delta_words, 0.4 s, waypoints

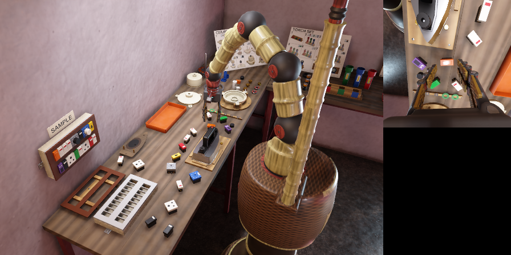R 109 1038 1456, 0 100 0, -97 0 25, 58. Base. Camera 1122, 0 61 80, 100 0 0

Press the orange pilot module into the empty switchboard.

R left 2 down 39 near 1 tipaway 0 close 25 B500500500
